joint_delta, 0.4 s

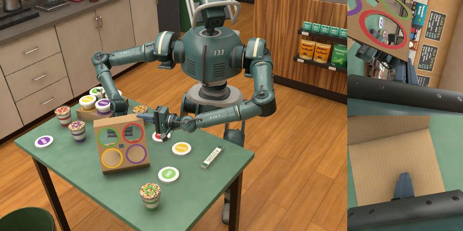R joints 68 72 -90 114 -123 47 23, 476 -302 18, 49 15 -86, 47 -87 11, 0. L joints 85 15 -103 87 36 22 -42, 456 -190 222, 0 -100 1, 0 1 100, 2. Torso joints 393. Base. Camera 1491 358 1048, -76 -29 -58, -32 95 -6

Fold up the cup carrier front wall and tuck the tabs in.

R496495496493500498500500 L507495493500490503499498
